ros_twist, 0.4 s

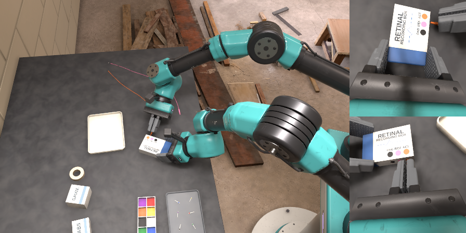R 780 -40 27, 8 85 -52, 100 -9 0, 3. L 710 28 26, 79 -7 -61, -9 -100 0, 65. Camera 530 608 1029, 15 -58 -80, -96 -26 1

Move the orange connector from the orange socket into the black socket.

right_twist: {linear: {x: -0.051, y: -0.001, z: 0.000}, angular: {x: 0.00, y: 0.00, z: 0.00}}
right_gripper: {position: 0.000}
left_twist: {linear: {x: 0.000, y: 0.000, z: 0.000}, angular: {x: 0.00, y: 0.00, z: 0.00}}
left_gripper: {position: 0.055}
